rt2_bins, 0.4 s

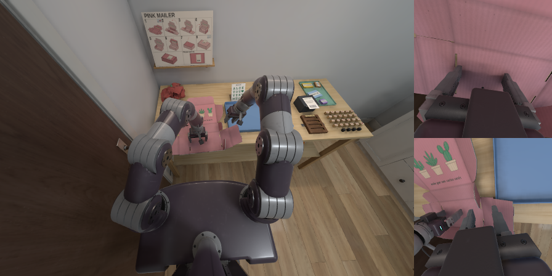R 548 -178 937, 16 27 -95, 8 -96 -26, 40. L 492 25 816, 6 0 -100, 6 -100 0, 94. Base. Camera 10 -5 1622, 52 -3 -85, -6 -100 0

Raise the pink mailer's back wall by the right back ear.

0 128 128 128 128 128 128 146 129 115 128 128 128 121 1 128 128 128
